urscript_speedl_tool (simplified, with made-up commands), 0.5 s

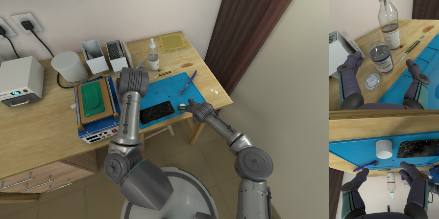R 100 596 378, -25 72 64, -93 1 -38, 52, tips 0 -32 96, 8 32 97, -8 31 96. L -129 575 562, 21 28 94, 89 33 -30, 74, tips 0 43 96, 8 -42 97, -8 -43 97. Camera 666, 0 86 51, 100 0 0

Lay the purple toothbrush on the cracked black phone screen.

right: speedl(in_tool([0.036, 0.028, -0.119, 0.00, 0.00, 0.00]), a=5)
right: rq_move(94)
right: set_thumb([0.000, 0.000, 0.000])
right: set_index([0.000, 0.000, 0.000])
right: set_middle([0.000, 0.000, 0.000])
left: speedl(in_tool([0.065, 0.082, -0.032, -0.34, -0.19, 1.54]), a=5)
left: rq_move(27)
left: set_thumb([0.000, 0.000, 0.000])
left: set_index([0.000, 0.000, 0.000])
left: set_middle([0.000, 0.000, 0.000])
